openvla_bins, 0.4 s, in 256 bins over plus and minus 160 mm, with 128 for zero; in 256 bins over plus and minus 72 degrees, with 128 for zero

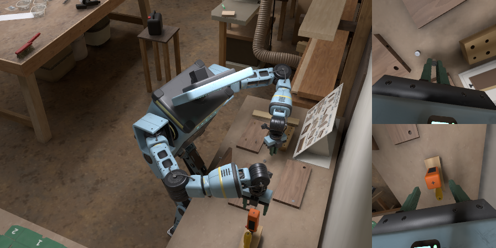R 279 343 1487, 5 74 67, 90 26 -35, 72. L 471 153 1980, 6 74 67, 92 -31 26, 13. Base. Camera 2312, -5 -73 -68

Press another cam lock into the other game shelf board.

128 128 128 128 128 128 167 108 153 102 125 86 90 0 128 128 128
